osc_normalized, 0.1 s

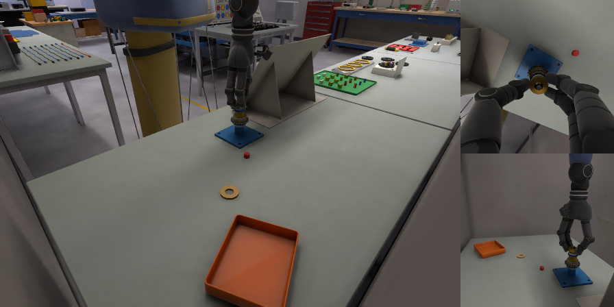R 520 -434 127, 0 0 -100, 3 -100 0, 25, tips 0 -24 176, 15 24 178, -15 24 178. Base. Camera 772 -1141 425, -31 77 -55, 93 38 0

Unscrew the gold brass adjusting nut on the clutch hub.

[-0.004, -0.002, 0.003, 0.006, 0.002, 0.278, 0.86, 0.000, 0.000, 0.000, 0.000, 0.000, 0.000, 0.000, 0.000, 0.000, 0.000, 0.000, 0.000]
